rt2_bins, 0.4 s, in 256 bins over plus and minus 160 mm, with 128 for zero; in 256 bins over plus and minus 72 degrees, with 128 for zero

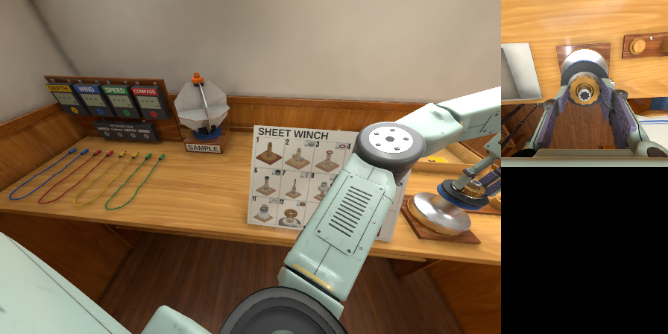R 741 -368 1015, -1 0 -100, 26 -96 0, 51. Base. Camera 231 36 1339, 67 31 -67, 42 -91 0

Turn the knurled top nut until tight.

0 128 128 128 128 127 49 173 128 128 128
